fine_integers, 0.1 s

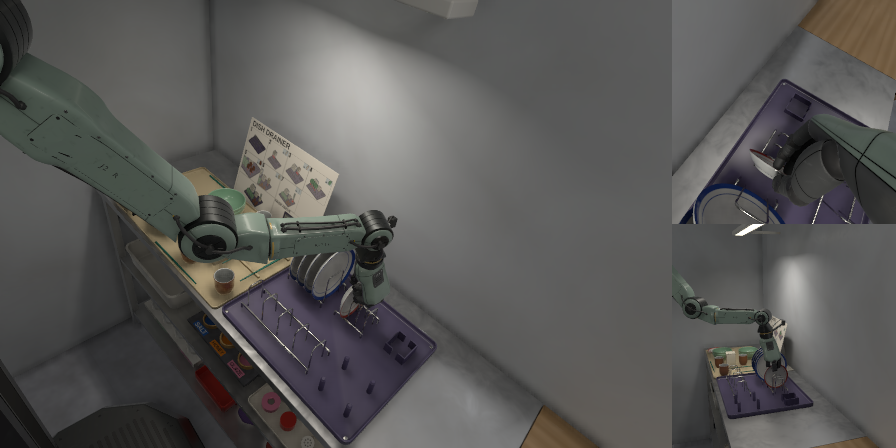R 680 -205 939, 11 59 -80, 10 -80 -59, 7, tips 19 43 148, 30 68 149, 8 70 149, -13 52 67. Base. Camera 60 -622 1729, 59 51 -63, 74 -65 16
67961,-20507,93934,-24999,-804,-1846,706,1908,4277,14784,3002,6750,14929,824,7035,14883,-1337,5172,6743,0,0,0

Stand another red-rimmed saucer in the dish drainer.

67976,-20519,94754,-24999,-804,-1847,1314,1910,4050,14828,3000,7184,14985,823,7153,14931,-1336,4851,7525,2,-1,5
